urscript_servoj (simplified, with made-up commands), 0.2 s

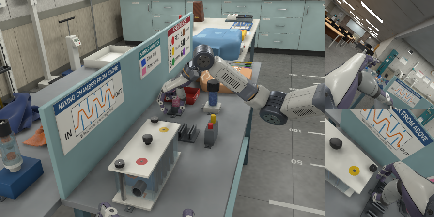R joints 35 46 0 95 42 -91 8, 588 -459 172, 1 0 -100, 99 -10 1, 39, tips 15 20 124, 24 74 126, 6 73 126, -10 41 62, -22 39 58. L joints 23 22 17 118 73 -55 48, 563 233 368, 35 -94 -3, -90 -32 -31, 96, tips 15 12 123, 21 -106 124, 4 -106 125, -13 -107 122, -28 -104 102. Torso joints 679. Base. Camera 501 525 674, 11 -89 -45, -99 -10 -4
right: servoj([0.6131, 0.8005, -0.0010, 1.6577, 0.7389, -1.5969, 0.1410])
right: rq_move(152)
right: set_thumb([0.015, 0.020, 0.124])
right: set_index([0.024, 0.074, 0.126])
right: set_middle([0.006, 0.073, 0.126])
right: set_ring([-0.010, 0.041, 0.062])
right: set_little([-0.022, 0.039, 0.058])
left: servoj([0.3941, 0.3822, 0.2897, 2.0649, 1.2660, -0.9681, 0.8327])
left: rq_move(0)
left: set_thumb([0.015, 0.012, 0.123])
left: set_index([0.021, -0.106, 0.124])
left: set_middle([0.004, -0.106, 0.125])
left: set_ring([-0.013, -0.107, 0.122])
left: set_little([-0.028, -0.104, 0.102])
set_torso([0.679])
set_base([0.000, 0.000, 0.0000])

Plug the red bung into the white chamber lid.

right: servoj([0.3871, 0.8711, 0.1757, 1.7480, 0.9068, -1.5516, -0.0080])
right: set_thumb([0.014, 0.020, 0.124])
right: set_middle([0.006, 0.074, 0.126])
right: set_ring([-0.010, 0.041, 0.064])
right: set_little([-0.021, 0.039, 0.060])
left: servoj([0.3937, 0.3824, 0.2901, 2.0661, 1.2653, -0.9683, 0.8337])
set_base([0.000, 0.000, 0.0001])
